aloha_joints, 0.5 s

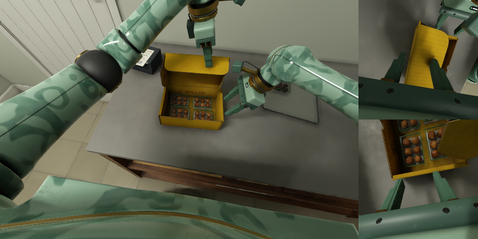R joints 69 43 -69 103 110 -88 -13, 481 -123 97, -2 42 -91, 100 5 0, 55. L joints 78 -1 -45 72 111 -138 21, 558 -26 229, 2 -26 -97, -100 -5 -1, 47. Torso joints 278. Base. Head 8 61. Camera 156 10 535, 48 7 -87, 14 -99 0
[1.362, -0.010, -0.790, 1.263, 1.939, -2.409, 0.367, 0.43, 1.207, 0.743, -1.208, 1.799, 1.912, -1.543, -0.227, 0.50, 0.278, 0.000, 0.000, 0.000, 0.141, 1.061]

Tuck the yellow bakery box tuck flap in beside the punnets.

[1.357, -0.013, -0.786, 1.256, 1.924, -2.404, 0.354, 0.42, 1.165, 0.720, -1.213, 1.772, 1.852, -1.502, -0.260, 0.50, 0.277, 0.000, 0.000, 0.000, 0.141, 1.061]
